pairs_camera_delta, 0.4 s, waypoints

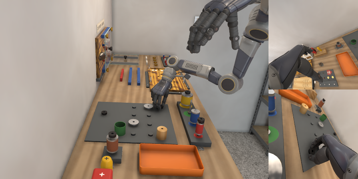R 140 87 1183, -4 91 41, -67 28 -68, 21, tips 15 29 124, 24 65 125, 6 64 125, -10 41 64, -21 39 58. L 189 -104 529, -3 91 41, 97 -7 23, 96, tips 15 12 123, 21 -106 124, 4 -106 125, -13 -107 122, -28 -104 102. Base. Camera 574, 4 -91 -41

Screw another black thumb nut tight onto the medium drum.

R: position x=+0 y=+0 z=+0 grip=-15 thumb thumb_x=+1 thumb_y=+13 thumb_z=-4 index index_x=-1 index_y=-6 index_z=-2 middle middle_x=+0 middle_y=-7 middle_z=-3 ring ring_x=+0 ring_y=+0 ring_z=-5 little little_x=+0 little_y=+0 little_z=-3 | L: position x=+0 y=+0 z=+0 rotation rx=+0.0 ry=+0.0 rz=+0.1 | base forward=+0 left=+0 turn_left=+0.0
